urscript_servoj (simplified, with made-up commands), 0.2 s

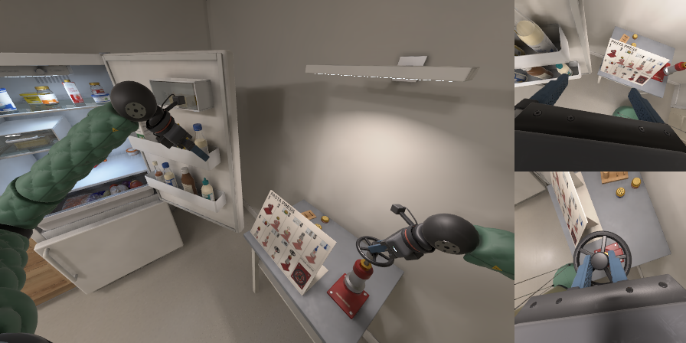R joints 66 80 -79 139 -114 59 25, 562 -303 1169, 38 29 -88, 61 -79 0, 29. L joints 49 64 -19 134 -99 93 20, 618 321 1438, 52 -28 -81, -56 -82 -8, 110. Torso joints 904. Base. Camera 148 17 1684, 83 16 -54, 19 -98 0
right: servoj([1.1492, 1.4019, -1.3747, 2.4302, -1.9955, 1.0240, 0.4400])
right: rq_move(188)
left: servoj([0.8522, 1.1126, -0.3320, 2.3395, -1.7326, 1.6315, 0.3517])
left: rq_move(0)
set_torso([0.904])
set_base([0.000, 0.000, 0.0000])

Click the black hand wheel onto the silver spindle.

right: servoj([1.1348, 1.3981, -1.3814, 2.4245, -2.0144, 1.0110, 0.4428])
right: rq_move(252)
left: servoj([0.8523, 1.1122, -0.3326, 2.3387, -1.7330, 1.6316, 0.3512])
set_base([0.000, 0.000, 0.0003])
